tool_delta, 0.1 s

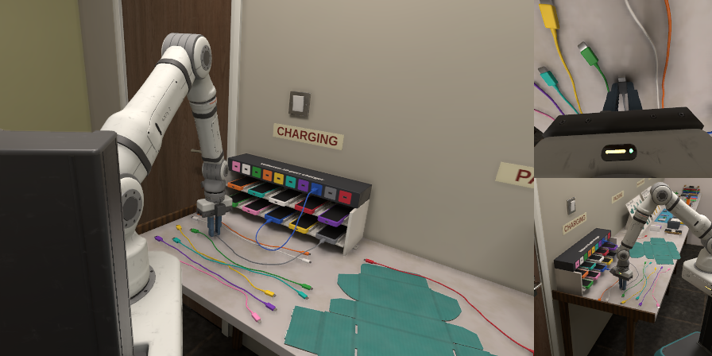R -145 522 964, 0 100 -1, 79 0 62, 14. Base. Camera 537, 2 31 95, 100 -7 0

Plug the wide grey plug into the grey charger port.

R489505466500500504486 B500500500
